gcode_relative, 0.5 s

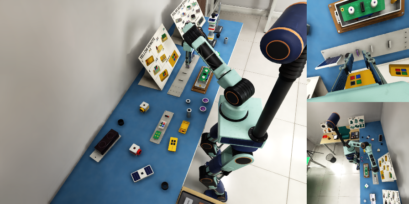R 313 -543 880, 0 0 -100, 23 97 0, 36. Base. Camera 231 797 2036, 18 -61 -77, -98 -19 -8

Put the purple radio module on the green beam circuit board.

G91 G1 X5.2 Y-3.5 Z-30.2 A-0.7 B-0.1 C-0.1 S23.7
